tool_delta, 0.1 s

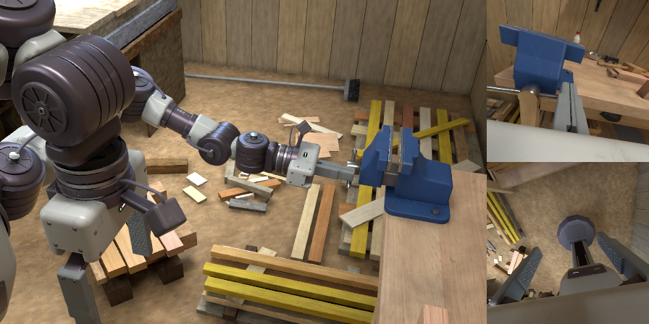R -133 397 346, 0 100 0, -28 0 -96, 104. L 238 591 800, 96 7 -27, -27 0 -96, 0. Camera 1536, 0 57 82, 100 0 0

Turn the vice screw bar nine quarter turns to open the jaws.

R500499500500500500500 L454499505499499500501
